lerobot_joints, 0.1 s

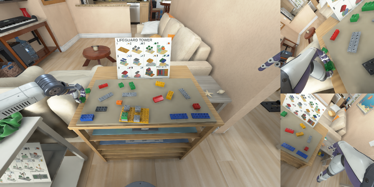R joints 47 73 9 119 84 -115 27, 391 -420 328, 0 0 -100, 100 0 0, 72, tips 15 -12 123, 15 105 124, 6 44 74, -10 40 66, -21 39 60. L joints 66 72 -73 108 57 -58 43, 564 361 44, 0 0 -100, -100 -1 0, 28, tips 15 -24 124, 24 -66 125, 7 -67 125, -10 -41 58, -21 -41 53. Torso joints 606. Base. Head 0 45. Camera 131 1 520, 71 0 -71, 0 -100 0
{"right_j1.pos": 47.1, "right_j2.pos": 72.9, "right_j3.pos": 9.4, "right_j4.pos": 118.6, "right_j5.pos": 83.9, "right_j6.pos": -115.2, "right_j7.pos": 27.4, "right_grip.pos": 75, "right_thumb_x.pos": 15.1, "right_thumb_y.pos": -12.3, "right_thumb_z.pos": 123.0, "right_index_x.pos": 15.4, "right_index_y.pos": 105.4, "right_index_z.pos": 123.8, "right_middle_x.pos": 5.8, "right_middle_y.pos": 43.7, "right_middle_z.pos": 74.1, "right_ring_x.pos": -9.6, "right_ring_y.pos": 40.4, "right_ring_z.pos": 66.4, "right_little_x.pos": -21.3, "right_little_y.pos": 39.4, "right_little_z.pos": 59.8, "left_j1.pos": 65.8, "left_j2.pos": 71.6, "left_j3.pos": -72.7, "left_j4.pos": 107.6, "left_j5.pos": 56.7, "left_j6.pos": -58.0, "left_j7.pos": 43.3, "left_grip.pos": 29, "left_thumb_x.pos": 15.2, "left_thumb_y.pos": -23.7, "left_thumb_z.pos": 124.4, "left_index_x.pos": 23.5, "left_index_y.pos": -66.2, "left_index_z.pos": 125.4, "left_middle_x.pos": 6.6, "left_middle_y.pos": -67.2, "left_middle_z.pos": 124.9, "left_ring_x.pos": -9.7, "left_ring_y.pos": -40.6, "left_ring_z.pos": 58.3, "left_little_x.pos": -21.3, "left_little_y.pos": -40.9, "left_little_z.pos": 52.5, "t1.pos": 606.4, "forward.pos": 0.0, "left.pos": 0.0, "turn_left.pos": 0.0, "pan.pos": 0.1, "tilt.pos": 44.9}

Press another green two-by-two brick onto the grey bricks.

{"right_j1.pos": 47.1, "right_j2.pos": 72.9, "right_j3.pos": 9.4, "right_j4.pos": 118.6, "right_j5.pos": 83.8, "right_j6.pos": -115.1, "right_j7.pos": 27.3, "right_grip.pos": 75, "right_thumb_x.pos": 14.9, "right_thumb_y.pos": -12.0, "right_thumb_z.pos": 123.1, "right_index_x.pos": 15.5, "right_index_y.pos": 105.6, "right_index_z.pos": 124.2, "right_middle_x.pos": 5.8, "right_middle_y.pos": 43.4, "right_middle_z.pos": 74.7, "right_ring_x.pos": -9.7, "right_ring_y.pos": 40.4, "right_ring_z.pos": 66.5, "right_little_x.pos": -21.2, "right_little_y.pos": 39.5, "right_little_z.pos": 59.8, "left_j1.pos": 67.8, "left_j2.pos": 67.5, "left_j3.pos": -71.2, "left_j4.pos": 114.1, "left_j5.pos": 53.9, "left_j6.pos": -66.6, "left_j7.pos": 50.5, "left_grip.pos": 14, "left_thumb_x.pos": 16.1, "left_thumb_y.pos": -30.8, "left_thumb_z.pos": 123.3, "left_index_x.pos": 23.5, "left_index_y.pos": -62.7, "left_index_z.pos": 124.6, "left_middle_x.pos": 6.5, "left_middle_y.pos": -64.5, "left_middle_z.pos": 124.1, "left_ring_x.pos": -9.7, "left_ring_y.pos": -40.9, "left_ring_z.pos": 58.0, "left_little_x.pos": -20.9, "left_little_y.pos": -41.1, "left_little_z.pos": 52.2, "t1.pos": 606.3, "forward.pos": 0.0, "left.pos": -0.1, "turn_left.pos": 0.0, "pan.pos": 0.0, "tilt.pos": 44.9}
